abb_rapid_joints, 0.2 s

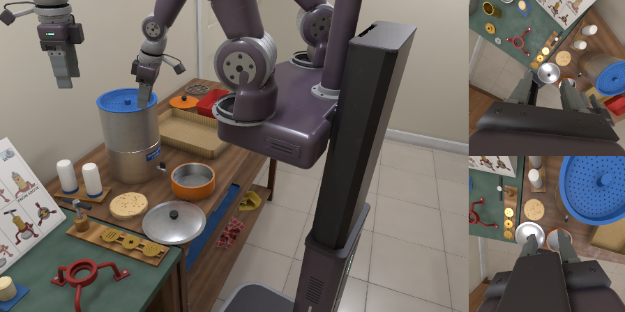R joints -31 37 21 87 1 21 -1, 476 63 1117, 20 13 -97, 52 -85 -1, 43. L joints 18 19 13 95 0 54 -160, 446 311 1272, 0 0 -100, 61 -79 0, 56. Torso joints 937. Base. Camera -269 782 1579, 43 -72 -54, -85 -53 3
T_ROB_R: MoveAbsJ [-31.0,37.4,21.3,87.0,1.2,20.5,-1.4], vmax, fine, tool0;
T_ROB_R: g_MoveTo 43.0;
T_ROB_L: MoveAbsJ [17.6,18.6,12.8,94.6,0.3,53.9,-159.8], vmax, fine, tool0;
T_ROB_L: g_MoveTo 56.0;
Set_torso [936.5];
Set_base [0.0,0.0,0.0];

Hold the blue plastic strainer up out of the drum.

T_ROB_R: MoveAbsJ [-26.1,43.3,18.0,79.1,-0.5,25.8,0.6], vmax, fine, tool0;
T_ROB_L: MoveAbsJ [17.6,18.7,12.7,94.5,0.3,54.0,-159.8], vmax, fine, tool0;
